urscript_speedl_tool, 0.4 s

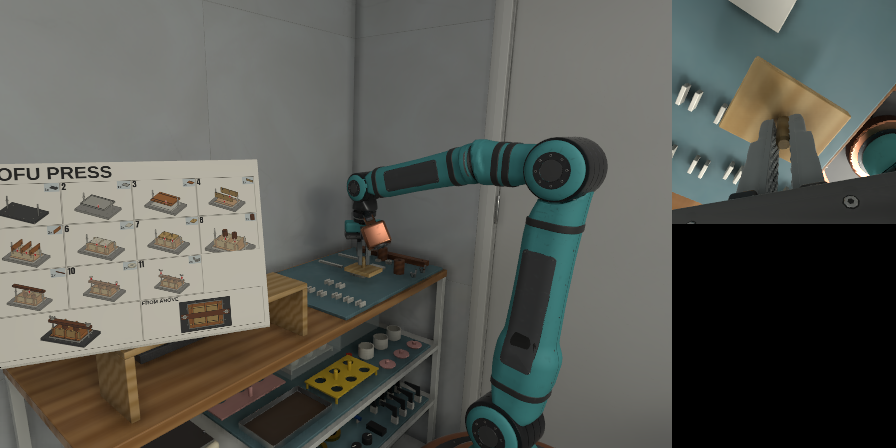R 87 396 1259, 1 100 3, 100 -1 9, 11. Base. Camera 489, 0 22 98, 100 -1 0

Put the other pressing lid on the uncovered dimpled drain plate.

speedl(in_tool([-0.095, -0.194, -0.082, -0.02, 0.08, 0.01]), a=5)
rq_move(255)
set_base([0.000, 0.000, 0.000])
